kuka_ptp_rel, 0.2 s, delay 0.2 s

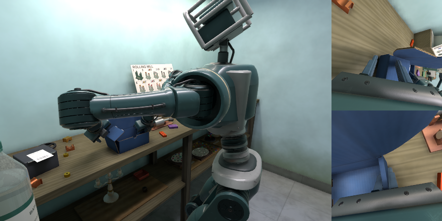R joints 92 17 -118 106 -129 77 -61, 479 -75 22, 52 -18 -83, -31 -95 1, 9. L joints 91 50 -113 97 112 -21 22, 548 129 83, 39 -65 -65, -26 -76 59, 50. Torso joints 408. Base. Camera -116 735 449, 45 -85 -27, -89 -46 0

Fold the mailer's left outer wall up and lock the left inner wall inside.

R: PTP_REL {A1 0.12, A2 0.05, A3 0.06, A4 0.11, A5 0.10, A6 0.07, A7 -0.03}
R: GRIP(0.0)
L: PTP_REL {A1 6.85, A2 -4.28, A3 -8.77, A4 2.14, A5 -7.48, A6 4.56, A7 11.76}
L: GRIP(52.4)
SET_torso({t1 -1.0})
